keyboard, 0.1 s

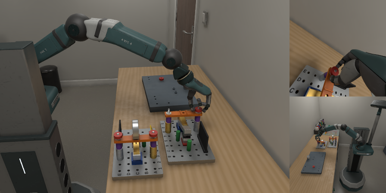R 207 470 784, 0 100 0, 98 0 -19, 16, tips 15 25 124, 15 68 125, 7 44 74. Base. Camera 596, -1 46 89, 100 2 0

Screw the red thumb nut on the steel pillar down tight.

> x1 thumb 0 -4 0
